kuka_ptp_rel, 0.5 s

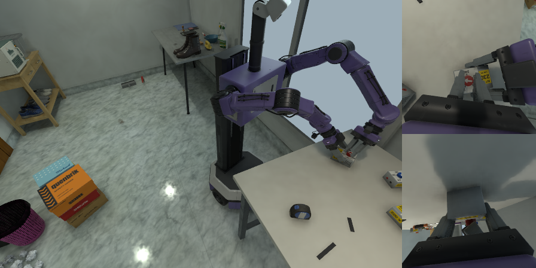R joints 112 -14 50 88 42 64 -81, 549 120 39, 74 8 -67, -11 99 0, 64. L joints 127 2 6 78 47 -69 80, 565 118 73, -12 -49 -86, -97 25 -1, 23. Torso joints 634. Base. Camera 644 -780 831, -61 41 -67, 63 77 -9

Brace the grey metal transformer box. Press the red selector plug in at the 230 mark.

R: PTP_REL {A1 0.47, A2 0.13, A3 0.18, A4 0.46, A5 -0.01, A6 0.20, A7 0.09}
R: GRIP(94.0)
L: PTP_REL {A1 0.05, A2 -0.01, A3 0.01, A4 0.37, A5 -0.06, A6 0.55, A7 -0.39}
L: GRIP(37.7)
